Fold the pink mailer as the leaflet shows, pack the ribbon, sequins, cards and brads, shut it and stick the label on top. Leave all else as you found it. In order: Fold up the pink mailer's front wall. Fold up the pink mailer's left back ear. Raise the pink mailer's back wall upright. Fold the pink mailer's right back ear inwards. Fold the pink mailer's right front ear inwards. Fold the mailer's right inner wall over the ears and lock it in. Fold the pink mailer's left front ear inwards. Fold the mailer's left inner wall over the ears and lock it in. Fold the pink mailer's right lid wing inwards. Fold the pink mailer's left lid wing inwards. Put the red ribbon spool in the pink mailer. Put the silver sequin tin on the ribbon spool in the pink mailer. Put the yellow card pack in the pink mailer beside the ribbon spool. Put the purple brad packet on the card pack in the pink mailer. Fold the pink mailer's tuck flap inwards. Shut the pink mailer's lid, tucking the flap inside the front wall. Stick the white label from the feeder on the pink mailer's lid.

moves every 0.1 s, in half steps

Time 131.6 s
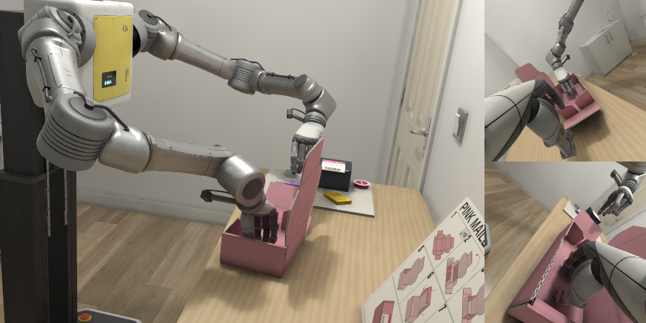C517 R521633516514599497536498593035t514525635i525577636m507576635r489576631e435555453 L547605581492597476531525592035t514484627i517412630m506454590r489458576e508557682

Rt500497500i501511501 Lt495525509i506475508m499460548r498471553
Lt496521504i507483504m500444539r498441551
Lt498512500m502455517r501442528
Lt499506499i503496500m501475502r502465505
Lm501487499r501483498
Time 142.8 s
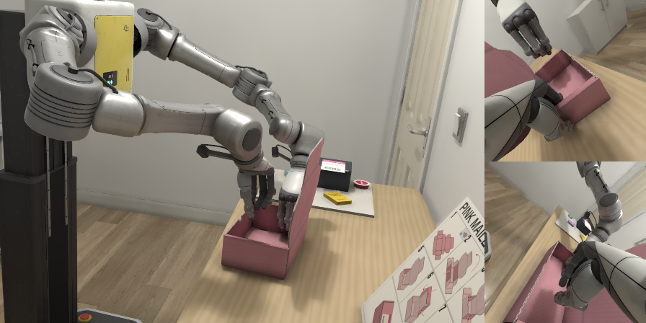C517 R517609517514599497536498593002t514521634i521539620m506541615r489540612e432541448 L542630547506600498531500595005t517460633i525439634m507438634r489438630e512559648

Ri499497495m500491488r501490488 Lt493489496
Ri500498495m500494489r501491488 Lt493489496
Ri500498495m500497491r501494489 Lt493488496
R498500506i500498495m500499493r501497492 Lt493488496
R493500522504496500500i500498495m500500494r500499494 L496502502t493489496
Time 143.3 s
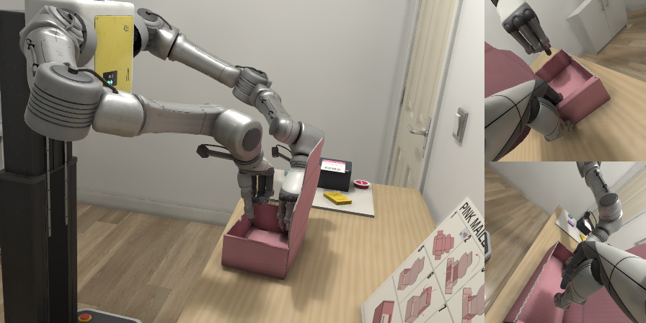C517 R517609517514599497536498593000t514520635i521535611m506531597r491528594e432541448 L542630547506600498531500595005t517460633i525439634m507439634r489438630e512559648

R489498543508492498500i500498495m500501495r500500495 L494502504500498500500t493489496r500501500
R487498553510490495500i500499495m500501495r500501495 L492502506500496500500t493488496
R485498555508488496500i500499495m500501495r500501495 L490502509498494500500t493489496
R485500553508488498500i500499495m500501495r500501495 L489502511498492500500t493489496
R487500555508490498500i500500495m500502495r500502495 L489502515498492500500t493489496m500505498r500502499
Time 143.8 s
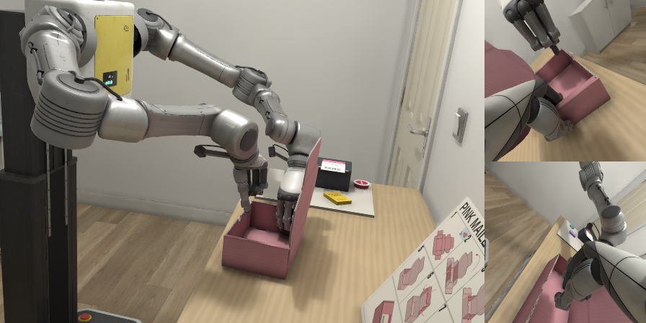C517 R514609530516599505527490596000t514521634i520532602m506533588r490529585e434545450 L540630548507600499527500596005t517460633i525439634m507438634r489438631e512559650

R489500555508492498500i500500495m500502495r500502496 L487502515498492502500t493489496
R493500555508492498500i500500495m500502496r500502496 L487502513500490502500t493489496
R497502556506494498500i500500495m500502496r499502496e529518520 L489502513500490500500t493489496r500501500
R503504556504496498500i500500495m500503496r499502496 L487502513498492500500t493489496e499502516
R507504556i500501495m500503496r500502496 L489502513498492500500t493489496
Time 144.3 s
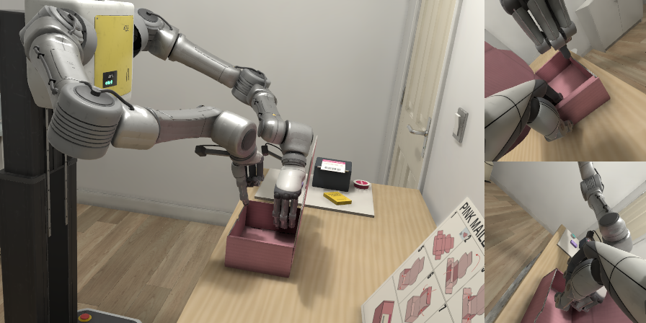C517 R514610544518598512521485596000t514521634i521532594m506537581r490532578e440550454 L538630550506600499520500598005t517460633i525439634m507439634r489438631e512560655

R509502556i500501495r500503496 L491502511500494500500t493489496
R511502555i500501496r500503496 L493502510500496500500t493489497r500502499
R511504551i500501496 L494502508500496502500t493489497
R506502534i500501496 Lt493489496
Ri500502496 L496502504t493489496
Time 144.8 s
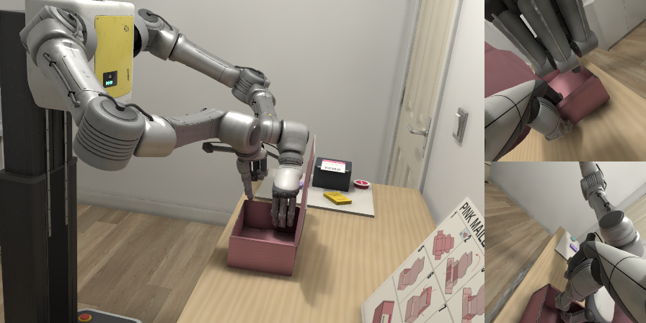C517 R517611556518598512521484596000t514521634i521534586m506539578r490536572e447556460 L537630552506600499516500599005t517459633i525438635m507438634r489438631e512560658

Ri500502496 Lt493489496r500501500
Ri500502496 Lt493489496i499506498
Ri500502495 Lt493489496
Ri500502496 Lt493489496m499506497r500502499
R502516498500494500500i500501497 Lt493489496
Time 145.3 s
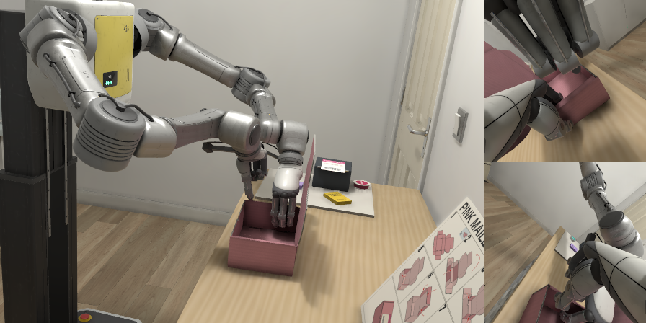C517 R517611556518598512521484596001t514521634i521538579m506539578r490536572e447556460 L537630552506600499516500599005t517459633i525438635m507438634r489438631e512560658

R507544488500484500500 Lt493489496
R509558485500484500500 Lt493489496r500501500
R506552492 Lt493489496
R498540498 Lt493489496
R498528500498498500500 Lt493489496
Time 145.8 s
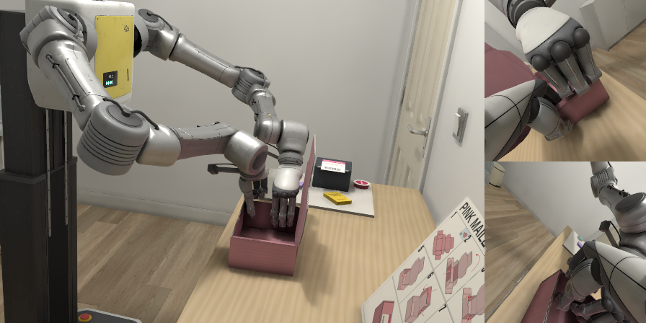C517 R518623554517598514513484598001t514521634i521538578m506539578r490536572e448559462 L537630552506600499516500599004t517459633i525438635m506439634r489438631e512560658

R498522502 Lt493489496
R498520500500500500500 Lt493489496r500502499
R498524496i501500502 Lt493489496
R498528494i501500503m499500503 Lt493489496
R498528494i501500505m499500505 Lt493489496
